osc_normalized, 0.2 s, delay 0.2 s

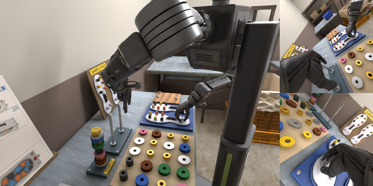R 167 16 43, -1 1 -100, 84 55 0, 12, tips 11 25 104, 20 50 105, 5 49 104, -8 35 48, -18 35 43. L 263 341 238, 0 0 -100, -54 84 0, 38, tips 13 -5 104, 12 -73 105, 5 -36 63, -9 -33 55, -18 -33 50. Base. Camera -195 780 572, 61 -69 -40, -76 -65 -3

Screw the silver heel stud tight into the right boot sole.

[-0.004, 0.001, 0.000, 0.000, 0.000, -0.008, 0.54, -0.001, -0.013, 0.000, -0.001, 0.013, 0.000, 0.000, 0.015, 0.003, 0.000, 0.000, 0.000, 0.000, 0.000, 0.000, -0.002, 0.002, 0.000, 0.000, 0.000, 0.000, 0.07, 0.000, 0.000, 0.000, 0.000, 0.000, 0.000, 0.000, 0.000, 0.000, 0.000, 0.000, 0.000, 0.000, 0.000, 0.000, 0.000, 0.000, 0.000]
